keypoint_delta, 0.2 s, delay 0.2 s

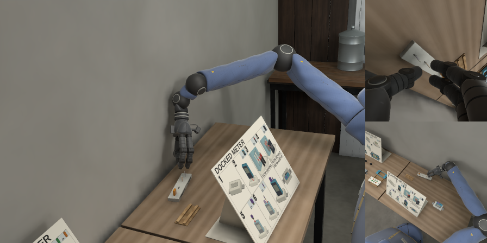R -80 818 1438, -6 82 -58, 42 -50 -76, 12, tips 0 -18 176, 15 17 178, -15 16 178. Base. Camera 894, -4 40 91, 100 10 0

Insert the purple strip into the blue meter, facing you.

R499516501501499499501499499t500500500i500500500m500500500 B500500500
